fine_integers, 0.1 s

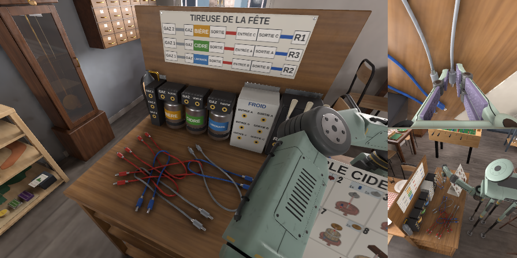R 740 -335 22, -7 19 -98, -94 -34 0, 15. Base. Camera 235 33 563, 72 30 -63, 38 -92 0
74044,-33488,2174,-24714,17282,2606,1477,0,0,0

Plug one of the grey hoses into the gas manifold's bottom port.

74109,-33397,2252,-24693,17249,2597,38,1,2,0
